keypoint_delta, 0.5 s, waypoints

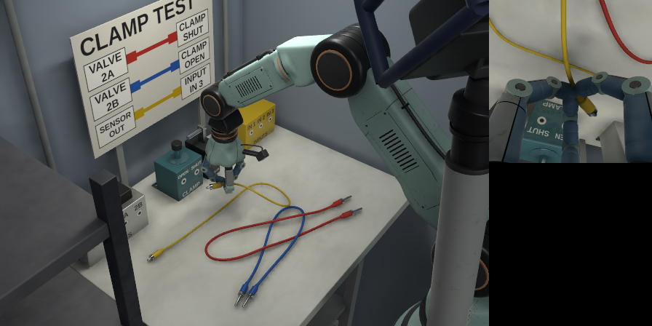R -41 872 1030, 1 100 4, -74 4 -67, 0, tips 0 -1 131, 11 8 131, -9 5 130. Base. Camera 954, 0 62 79, 100 0 0

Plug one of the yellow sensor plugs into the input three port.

R574500602499500499500499515t500511491i484489487m514492488 B500500500
